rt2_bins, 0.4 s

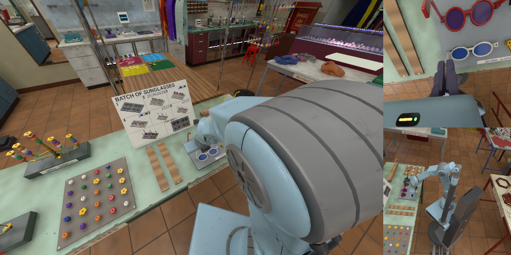R 367 267 114, 25 25 -94, 70 -72 0, 3. Base. Head 15 46. Camera 16 204 613, 67 18 -72, 26 -97 0

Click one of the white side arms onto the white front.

0 127 126 134 128 128 128 255 128 128 128 128 128
